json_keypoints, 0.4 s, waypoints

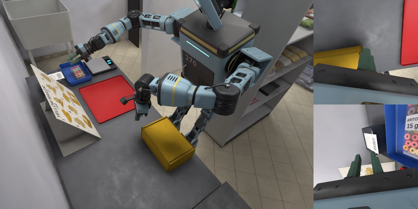R 676 -514 1008, 92 -2 -38, -38 0 -92, 25. L 560 96 1018, 13 -6 -99, -38 -92 0, 0. Base. Camera 875 599 1734, -45 -53 -72, -81 57 9
{"right": {"points": [565.4, -511.3, 1054.3, 684.9, -513.6, 1029.0, 667.5, -513.7, 987.4]}, "left": {"points": [544.5, 102.9, 1136.6, 556.6, 86.9, 1017.9, 564.2, 105.4, 1017.9]}, "base": [0.0, 0.0, 0.000]}

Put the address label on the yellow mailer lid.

{"right": {"points": [605.8, -505.8, 993.7, 725.1, -507.8, 967.8, 707.6, -507.8, 926.2]}, "left": {"points": [544.7, 103.2, 1136.3, 556.8, 87.2, 1017.6, 564.4, 105.7, 1017.6]}, "base": [0.0, -0.1, 0.000]}
